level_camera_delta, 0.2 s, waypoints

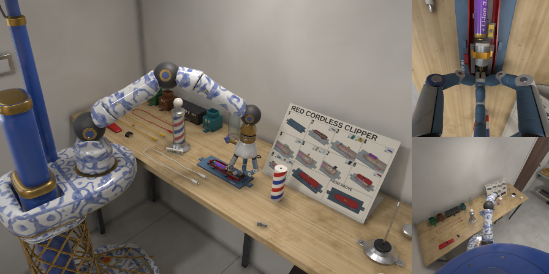R 156 834 1114, -4 100 -4, 94 6 34, 16, tips 0 -18 133, 14 10 133, -10 6 131. Base. Camera 872, 1 52 86, 100 -1 0

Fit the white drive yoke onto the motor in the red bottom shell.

R500502500496495504485t500503498i497495497m500499500 B500500500
